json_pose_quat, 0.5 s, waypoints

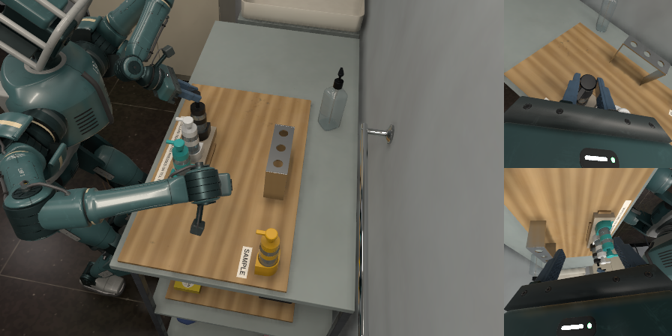R 494 -219 234, -18 55 -81, -95 -31 0, 90. L 377 118 212, 69 40 -61, 50 -87 0, 29. Base. Camera 681 -761 1004, -9 63 -78, 98 18 3
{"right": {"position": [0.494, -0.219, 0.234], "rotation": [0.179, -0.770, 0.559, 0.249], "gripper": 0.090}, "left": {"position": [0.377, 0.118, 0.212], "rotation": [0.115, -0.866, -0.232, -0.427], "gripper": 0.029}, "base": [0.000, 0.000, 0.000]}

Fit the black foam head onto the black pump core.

{"right": {"position": [0.494, -0.220, 0.234]}, "left": {"position": [0.378, 0.120, 0.203], "rotation": [0.106, -0.873, -0.212, -0.426], "gripper": 0.001}, "base": [0.000, 0.000, -0.001]}
